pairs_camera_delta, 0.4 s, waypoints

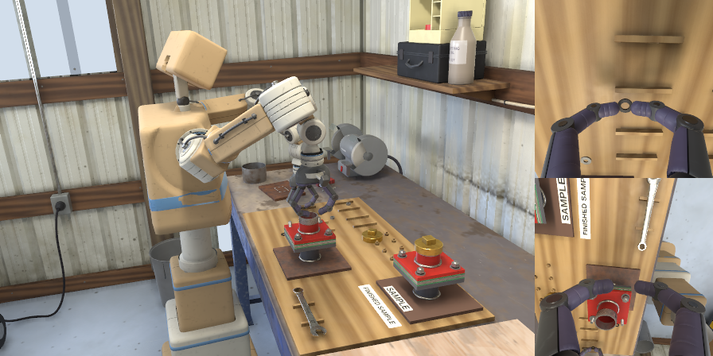R 126 101 1250, 7 94 32, -96 14 -23, 24, tips 0 -21 130, 0 20 130. L 136 118 1795, 6 95 32, 96 -14 23, 13, tips 0 17 130, 0 -13 131. Base. Camera 740, -7 -95 -32

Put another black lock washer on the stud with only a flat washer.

R: position x=+0 y=+0 z=+0 rotation rx=-0.1 ry=+0.0 rz=+0.0 grip=+1 thumb thumb_x=+0 thumb_y=+0 thumb_z=+0 index index_x=+0 index_y=+0 index_z=+0 | L: position x=+0 y=+0 z=+0 rotation rx=+0.0 ry=+0.0 rz=-0.1 grip=-13 thumb thumb_x=+0 thumb_y=-6 thumb_z=-3 index index_x=+0 index_y=+8 index_z=-5 | base forward=+3 left=+29 turn_left=-14.0
